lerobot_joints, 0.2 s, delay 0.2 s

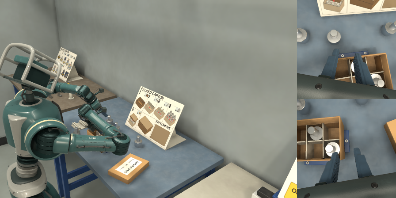R joints 76 17 -80 126 -128 101 83, 381 17 149, 48 15 -86, 29 -96 0, 29. L joints 79 60 -76 129 -121 79 59, 467 197 173, 57 -10 -82, -18 -98 0, 29. Torso joints 438. Base. Camera -85 -1282 958, 47 79 -40, 86 -51 1
{"right_j1.pos": 76.2, "right_j2.pos": 17.0, "right_j3.pos": -79.5, "right_j4.pos": 125.5, "right_j5.pos": -128.1, "right_j6.pos": 100.6, "right_j7.pos": 83.2, "right_grip.pos": 27, "left_j1.pos": 79.2, "left_j2.pos": 59.8, "left_j3.pos": -75.7, "left_j4.pos": 128.9, "left_j5.pos": -121.0, "left_j6.pos": 78.7, "left_j7.pos": 59.0, "left_grip.pos": 27, "t1.pos": 438.1, "forward.pos": 0.0, "left.pos": 0.0, "turn_left.pos": 0.0}

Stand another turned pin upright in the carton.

{"right_j1.pos": 76.2, "right_j2.pos": 17.0, "right_j3.pos": -79.5, "right_j4.pos": 125.5, "right_j5.pos": -128.1, "right_j6.pos": 100.5, "right_j7.pos": 83.1, "right_grip.pos": 27, "left_j1.pos": 79.2, "left_j2.pos": 59.8, "left_j3.pos": -75.7, "left_j4.pos": 128.9, "left_j5.pos": -121.0, "left_j6.pos": 78.7, "left_j7.pos": 59.0, "left_grip.pos": 27, "t1.pos": 438.1, "forward.pos": -8.7, "left.pos": -65.6, "turn_left.pos": 3.2}
